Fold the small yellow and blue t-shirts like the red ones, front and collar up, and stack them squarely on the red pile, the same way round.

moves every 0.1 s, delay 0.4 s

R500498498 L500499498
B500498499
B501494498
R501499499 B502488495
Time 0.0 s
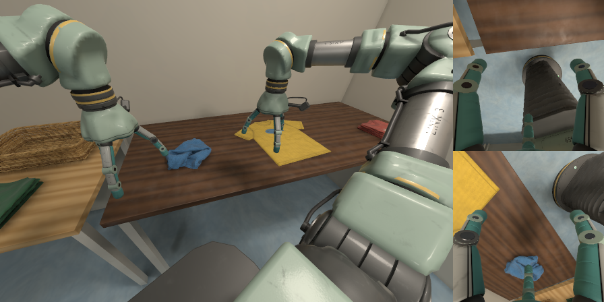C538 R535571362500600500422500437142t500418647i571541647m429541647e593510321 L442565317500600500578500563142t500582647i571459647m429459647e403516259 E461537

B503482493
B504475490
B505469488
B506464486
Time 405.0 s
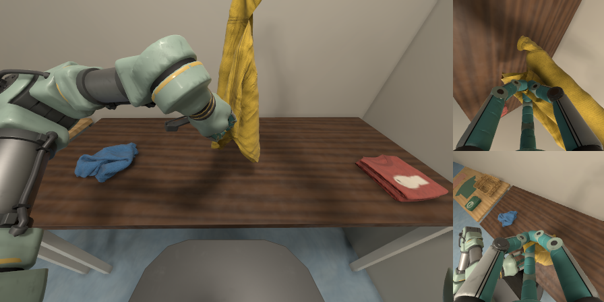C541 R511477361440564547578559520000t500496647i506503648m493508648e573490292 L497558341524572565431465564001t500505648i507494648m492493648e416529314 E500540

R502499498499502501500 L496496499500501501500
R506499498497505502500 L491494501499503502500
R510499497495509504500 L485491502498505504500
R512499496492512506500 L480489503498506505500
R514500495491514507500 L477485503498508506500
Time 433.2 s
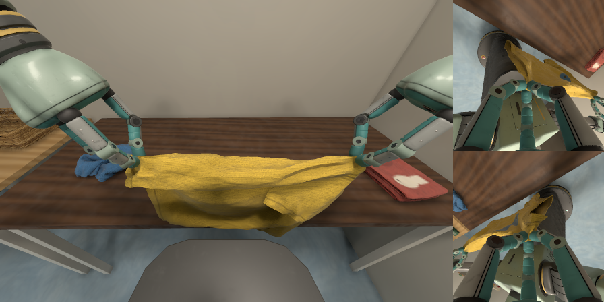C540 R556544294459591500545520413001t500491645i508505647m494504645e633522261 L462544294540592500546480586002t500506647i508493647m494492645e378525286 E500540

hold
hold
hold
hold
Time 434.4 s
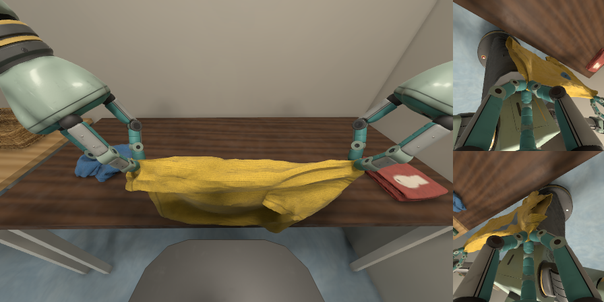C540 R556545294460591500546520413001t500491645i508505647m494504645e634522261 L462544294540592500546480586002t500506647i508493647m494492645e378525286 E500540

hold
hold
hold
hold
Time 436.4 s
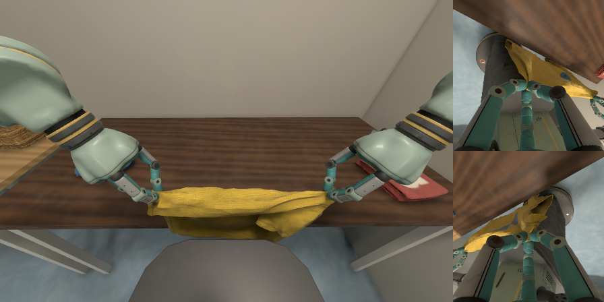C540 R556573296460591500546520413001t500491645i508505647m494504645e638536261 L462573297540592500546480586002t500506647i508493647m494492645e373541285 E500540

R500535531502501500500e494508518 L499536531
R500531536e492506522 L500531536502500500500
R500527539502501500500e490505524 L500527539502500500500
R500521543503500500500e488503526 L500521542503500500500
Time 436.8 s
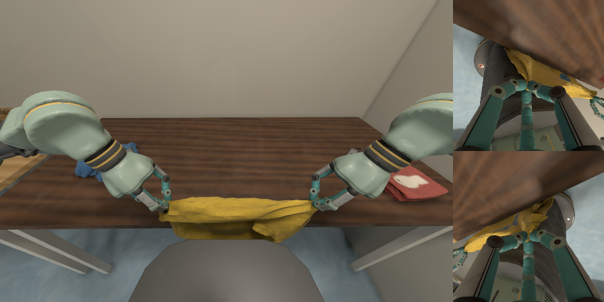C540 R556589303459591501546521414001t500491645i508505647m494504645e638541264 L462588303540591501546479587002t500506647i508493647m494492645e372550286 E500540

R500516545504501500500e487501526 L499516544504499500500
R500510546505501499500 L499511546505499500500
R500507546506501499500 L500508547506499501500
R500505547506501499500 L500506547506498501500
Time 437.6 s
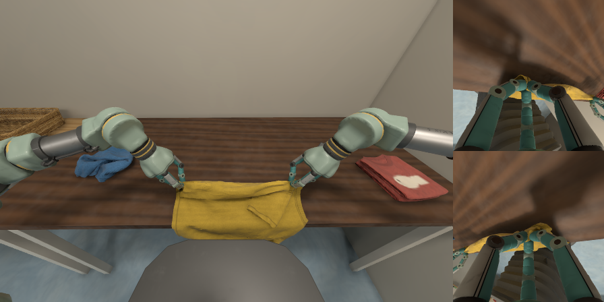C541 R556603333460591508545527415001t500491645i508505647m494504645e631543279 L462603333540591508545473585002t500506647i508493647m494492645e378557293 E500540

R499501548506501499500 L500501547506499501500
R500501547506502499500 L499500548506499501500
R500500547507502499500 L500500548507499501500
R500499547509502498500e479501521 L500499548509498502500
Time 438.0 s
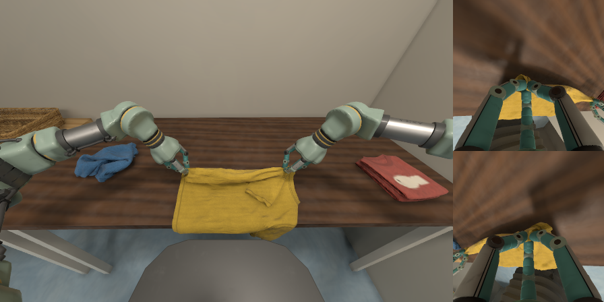C541 R556604350461591514544532416001t500491645i508505647m494504645e625543288 L462604350539591514544468584002t500506647i508493647m494492645e384557299 E500540

R500498547512503498500e480502520 L500499547512497502500e519499514
R500498547514503498500e482504517 L500498546514497502500
R500498547515503498500 L500498546515497502500
R499499547515503498500 L500498547515497502500
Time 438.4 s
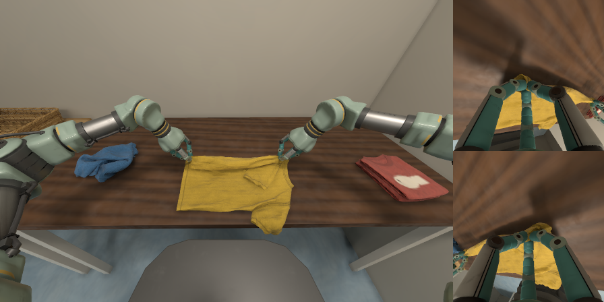C541 R556605367463590522543538418001t500491645i508505647m494504645e618544296 L462605367537590521543463582002t500506647i508493647m494492645e390557304 E500540

R499499547515503498500 L500499547515497502500
R499499547515503498500 L500499547515497502500
R499498546515503498500 L500498546515497501500
R500498541514503498500 L500498542514497501500
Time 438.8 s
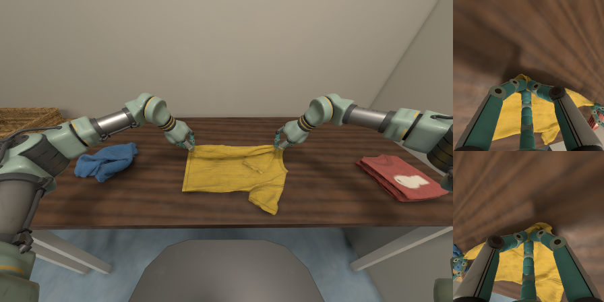C541 R556604384466586537541549423001t500491645i508505647m494504645e612545301 L462604384534586537542451577002t500506647i508493647m494492645e396557308 E500540

R500497535512503499500 L500498536513497501500
R500498527510502499500 L500498527510498501500
R500498519507502499500 L500497519507498501500
R500498510 L500497510
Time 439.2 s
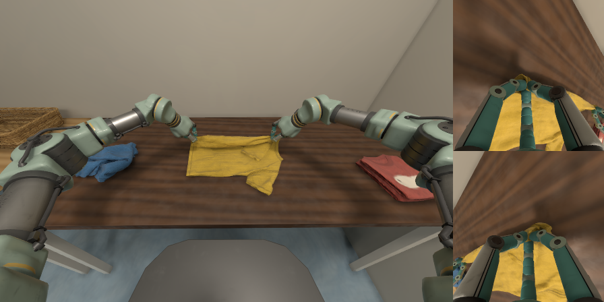C541 R556604401469579552540561431001t500491645i508505647m494504645e606549306 L462604401531580552540439569002t500505647i508493647m494492645e403560312 E500540

hold
R499498500501500500500
R499498498501500500500 L500499498501500500500
hold
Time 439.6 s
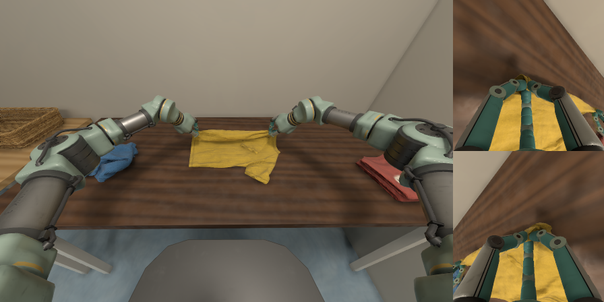C541 R556604409471575560539566436001t500491645i508505647m494504645e602551309 L462604409529575560539434564002t500505647i508493647m494492645e407562314 E500540

hold
hold
hold
hold
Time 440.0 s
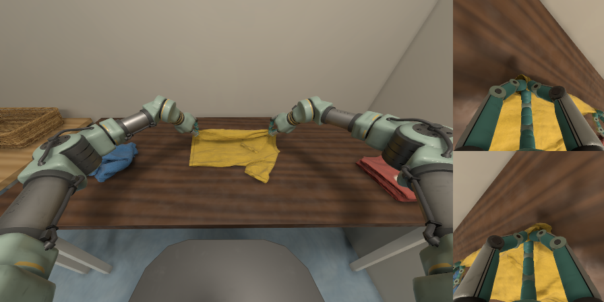C541 R556604409471574561539567437001t500491645i508505647m494504645e602551309 L462604409529574560539433563002t500505647i508493647m494492645e407562314 E500540

R499498498
hold
hold
R500498498
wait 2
R500493498 L500494498
R499488497499500500500 L500489498499500500500
R499482496498499501500 L500482497498501499500
R499478495497499501500 L500477495497501499500
R500474493497499501500 L499473493497501499500
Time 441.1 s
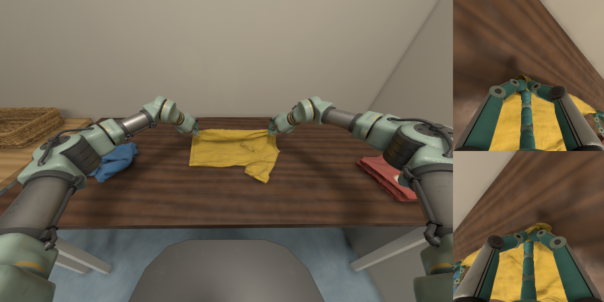C541 R556603409471574561539567437001t500491645i508505647m494504645e602551309 L462604409529574560539433563002t500505647i508493647m494492645e407562314 E500540

R500471491497499501500 L499471491497501499500
R500471489496499501500 L499471489496501499500
R500472487495499501500 L500472487496501499500
R500474485495499501500 L500473485495501499500
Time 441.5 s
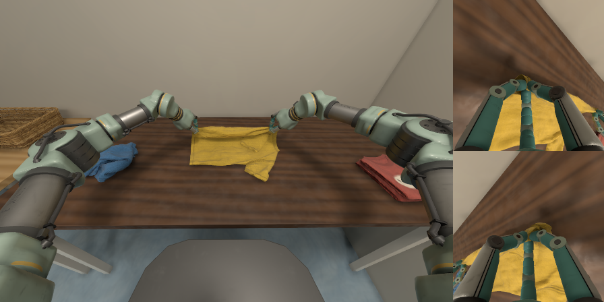C541 R556597408470576558539565435001t500491645i508505647m494504645e602547308 L462597408530576558539435565002t500505647i508493647m494492645e407558314 E500540

R500475482495499501500 L500475483495502498500
R500478479494498502500 L499477479494502498500
R500480476494498502500 L500480477494502498500
R500483474494498501500m533481466 L500483474494501499500
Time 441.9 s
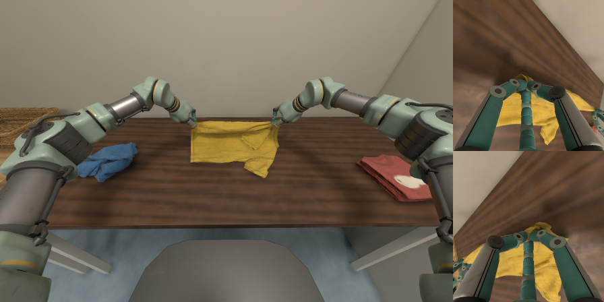C541 R556588404469578554539562432001t500491645i508505647m494504645e603542307 L462588404532578554539438568002t500505647i508493647m494492645e406552313 E500540

R500485473494499501500 L500486473494501499500
R500488472494499501500 L499488472494501499500
R499490472494499501500 L499490472494502499500
R500493471494498501500 L499493471494502499500
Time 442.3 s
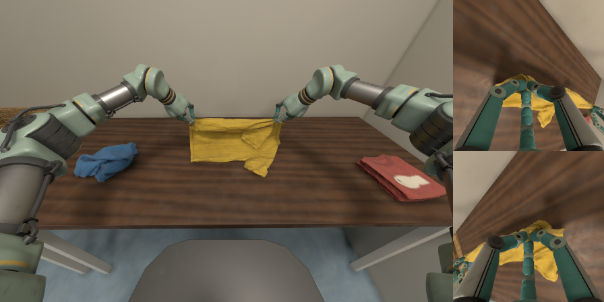C541 R556581397466581548539558429001t500491645i508505647m494504645e606537304 L462581397534581548539442571002t500505647i508493647m494492645e403547311 E500540

R500495470494498501500 L500496470494501499500
R500497470495499501500e510494490 L499498470495501499500
R499498471496499500500 L500498471496501500500
R499499473496499500500 L499499473496501500500
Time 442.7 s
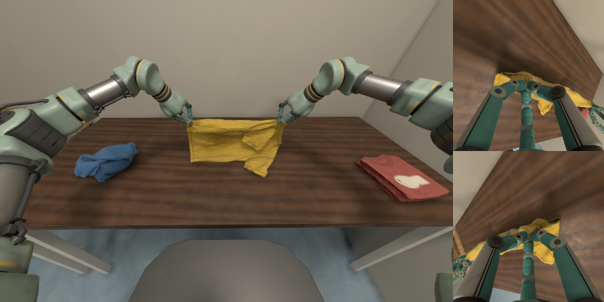C541 R556578387464584542539554425001t500491645i508505647m494504645e610534300 L462578388536584541540446574002t500505647i508493647m494492645e399544309 E500540

R500500476496499500500 L500499476496501500500
R500500482 L500500482
R500500487498500500500 L500500487498501500500
R500499492
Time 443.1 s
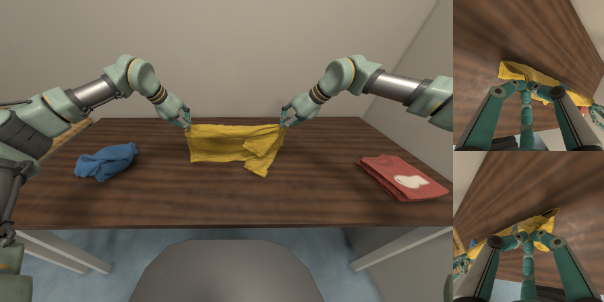C541 R556578378463586537540550423001t500491645i508505647m494504645e614532296 L462578378537586536541450577002t500505647i508493647m494492645e394543306 E500540

L500499496499500500500
hold
hold
hold
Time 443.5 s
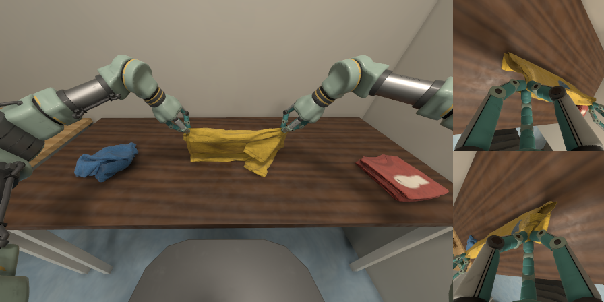C541 R556578373463587534540548422001t500491645i508505647m494504645e617532293 L462578373537587534541452578002t500505647i508493647m494492645e392543304 E500540

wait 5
R499500495499500500500 L499500495
R499502491498499500500 L499502490498500500500
R499506485497499500500 L499506485497501500500
R500509481496499500500 L500509481496501500500
R500513479495499500500 L500513479495501500500
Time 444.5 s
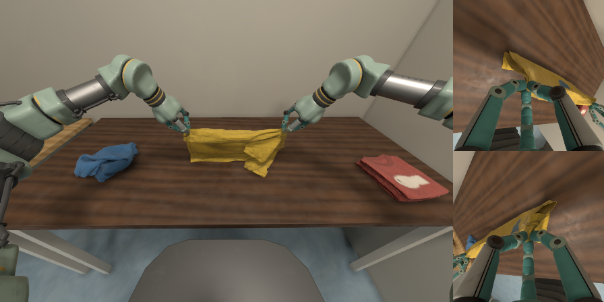C541 R556578373463587534540548422001t500491645i508505647m494504645e617532293 L462578373537587533541453578002t500505647i508493647m494492645e392543304 E500540

R500515479494499500500 L500515479494501500500
R500519481493499500500 L499519481494501500500
R500521483493499499500 L500521484494502500500
R500524487494499499500 L500524487494501500500
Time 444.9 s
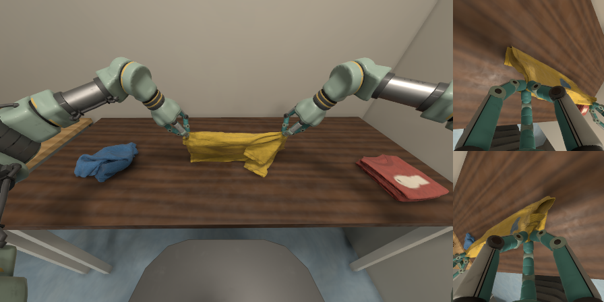C541 R556581368463588530541545421001t500491645i508505647m494504645e619533292 L462581368537588530542456579002t500505647i508493647m494492645e390545303 E500540

R499525490495499500500 L500525490494501500500
R499526492495499500500 L499526492495501500500
R500526493495499500500 L499526493495501500500
R500525492495499500500 L500526492495501500500
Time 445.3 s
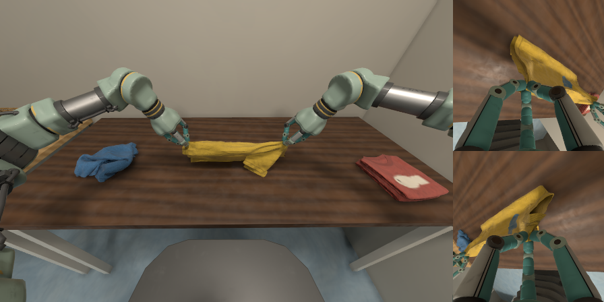C541 R556588362463590523542538418001t500491645i508505647m494504645e620536291 L462588362537590523543461582002t500506647i508493647m494492645e388548302 E500540

R500525491495499500500m533481467 L500525490495501500500
R500524488495499500500 L500524487495501500500
R500523485495499500500 L500523485496501500500
R500521482496499500500 L499522483496501500500
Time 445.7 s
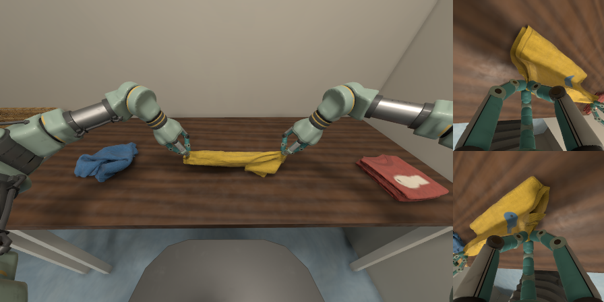C541 R556597359463591517543533416001t500491645i508505647m494504645e620540292 L462597359537591517544467584002t500506647i508493647m494492645e388553302 E500540

R500521481496499500500 L499520481495501500500
R499519480495499500500 L499519480495501500500
R499519480495499500500e501506500 L500519480494501500500
R499516482495499500500 L500517482495501500500
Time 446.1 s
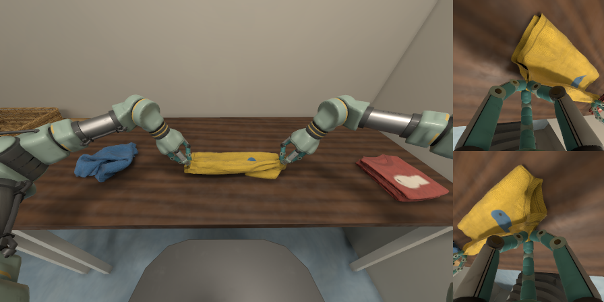C541 R556605356463592512544529415001t500491645i508505647m494504645e621543292 L462605356537592512545471585002t500506647i508493647m494492645e387556302 E500540

R500514484495499500500 L500514484495501500500
R500509487496499500500 L500509487496501500500
R500506489497499500500 L500506489
R500503493
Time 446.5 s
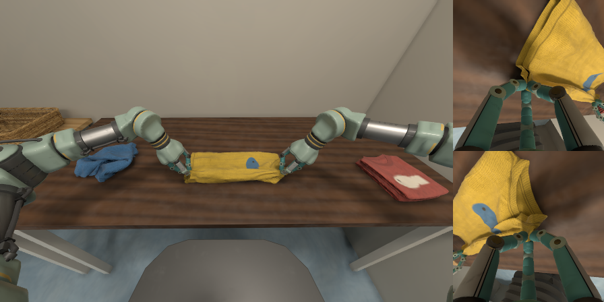C541 R556613348462593505545523414001t500491645i508505647m494504645e623546291 L462613348537593505546477586002t500506647i508493647m494492645e385561300 E500540

L500501496499500500500
hold
L500499499
hold
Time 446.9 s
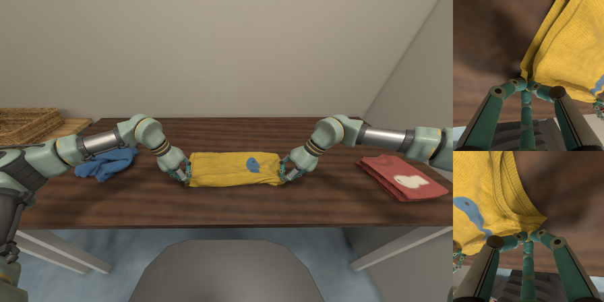C541 R556617344462593501546519413001t500491645i508505647m494504645e623547291 L462617344537593500547481586002t500506647i508493647m494492645e385562300 E500540

hold
R500493499501500500500 L500494500502500500500
R500488500503501500500 L500488500504499500500
R500481502506501500500 L500481502506499500500
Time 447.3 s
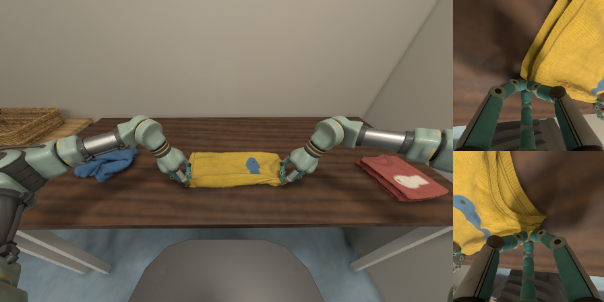C541 R556617344462593500546519413001t500491645i508505647m494504645e623547291 L462617344537593500546482587002t500506647i508493647m494492645e385562300 E500540

R499476504508502500500 L500476504508499500500
R499473508511502500500 L500473508511498500500
R499473512512502500500 L500473512513498500500
R500475517513502500500 L499476517513497500500
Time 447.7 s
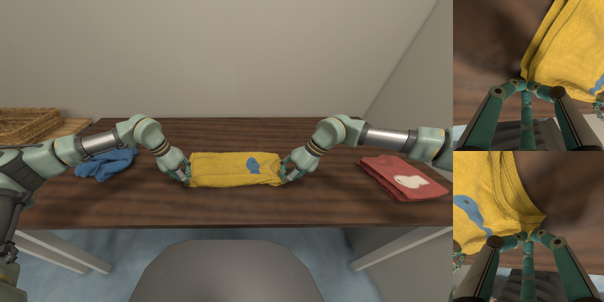C541 R556615344462593503546522414001t500491645i508505647m494504645e624546289 L462615344537593503546479586002t500506647i508493647m494492645e384561299 E500540

R500479521513502500500 L499479521513497499500
R500484525513503500500 L499483525513497499500
R500488527513503500500 L500488527513498499500
R499493528512503500500 L500494528512498500500
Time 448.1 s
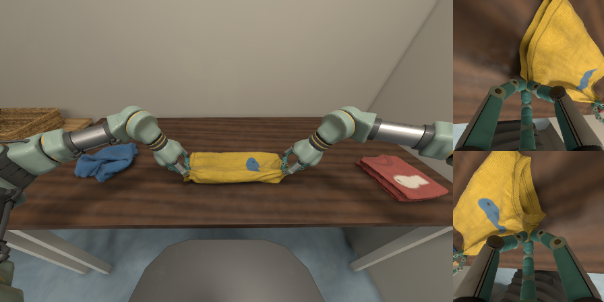C541 R556607348463592515544532416001t500491645i508505647m494504645e625544287 L462607348537592515544468584002t500506647i508493647m494492645e383558298 E500540

R500498528512502500500 L500499528511498500500
R500503526510502501500 L500504525510498500500
R500507521509501501500 L500507521508498500500
R499508515506501500500 L500508515507499500500
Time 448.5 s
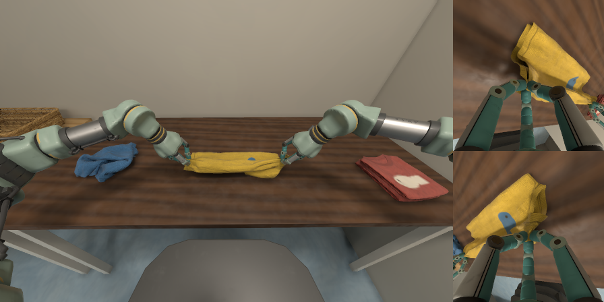C541 R556601358463588531541545421001t500491645i508505647m494504645e625543288 L462601359537587531541454579002t500505647i508493647m494492645e384557299 E500540

R500507509505501500500 L500506510
R500503504e497499503 L500504504
Re498498502
L500499499501500500500
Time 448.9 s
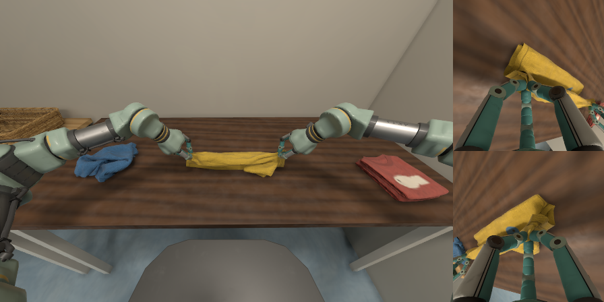C541 R556604367463584541539554425001t500491645i508505647m494504645e624546289 L462604367536584541540447575002t500505647i508493647m494492645e385560300 E500540

hold
hold
hold
hold
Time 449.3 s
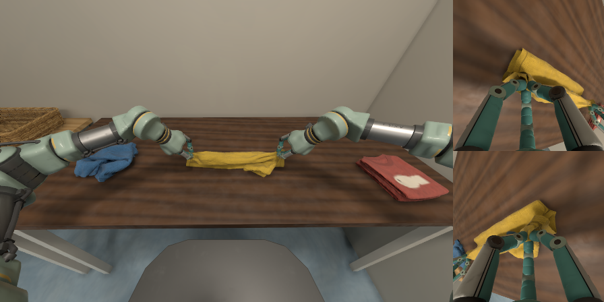C541 R556604368464583543539555426001t500491645i508505647m494504645e624546290 L462605368536583542540445574002t500505647i508493647m494492645e385561300 E500540

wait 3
R499500496 L499500496
R499502493 L499502493
R500505489 L500505489
R500506486 L500507486
R500509485499500500500 L500510484499500500500
R500511485 L500511484498500500500
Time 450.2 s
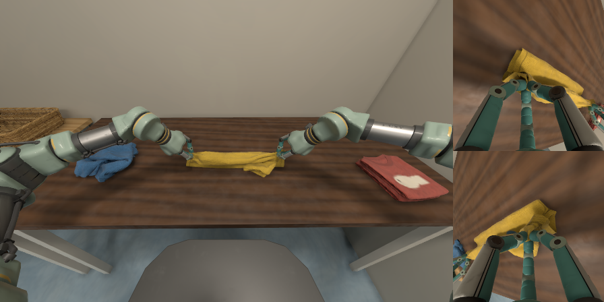C541 R556605367464583543539555426001t500491645i508505647m494504645e624546289 L462605368536583543540445573002t500505647i508493647m494492645e385561299 E500540

R500510483498499500500 L500510483497500500500
R500508481497499500500 L500508482497501500500
R500505479496499500500 L500505480497501500500
R499503479496499500500 L500503479497501500500
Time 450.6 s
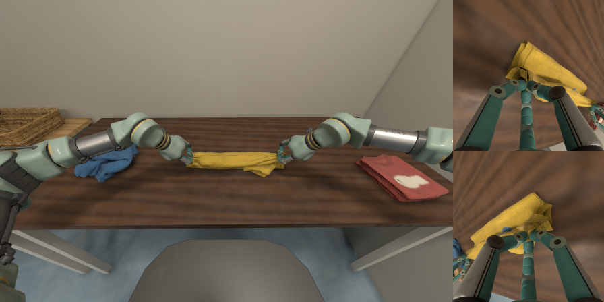C541 R556608363464583542539555426001t500491645i508505647m494504645e626547287 L462609363536583542540446574002t500505647i508493647m494492645e383563298 E500540

R499503479496499499500 L500502479496501500500
R500503479496499499500 L499503479496501500500e496498496
R500504480496499500500 L499504479496501500500e496498496
R500505480496499500500 L500505480496501500500
